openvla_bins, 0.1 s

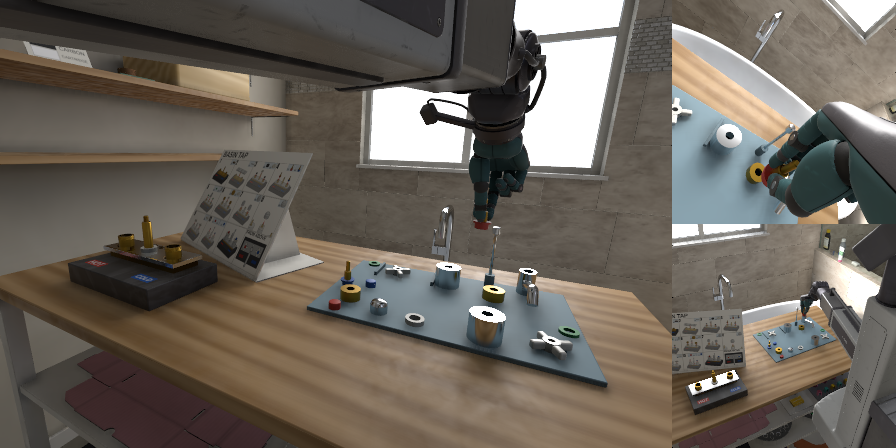R 241 -19 537, -2 98 22, 55 -17 82, 4, tips 15 38 121, 23 56 121, 6 59 122, -8 28 64, -17 31 56. Base. Camera 273, 3 -97 -22

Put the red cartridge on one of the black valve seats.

109 126 131 128 126 128 0 128 128 128 128 128 128 128 128 128 128 128 128 128 128 128 128 128 128
